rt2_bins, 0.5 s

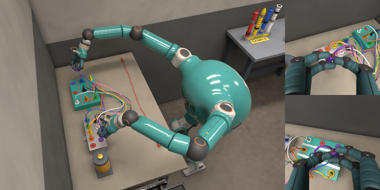R 743 -404 149, 54 30 -79, 31 -94 -15, 0, tips 0 -8 129, 12 14 132, -12 -3 127. L 686 78 164, 53 -44 -72, -50 -85 16, 0, tips 0 10 129, 12 -13 131, -12 1 125. Base. Camera 708 741 1162, -22 -61 -76, -94 33 0

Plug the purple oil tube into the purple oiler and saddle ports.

0 157 135 82 175 89 105 255 128 129 125 128 129 132 128 127 128 139 119 73 84 107 146 255 128 129 129 128 128 129 128 128 129 128 128 128
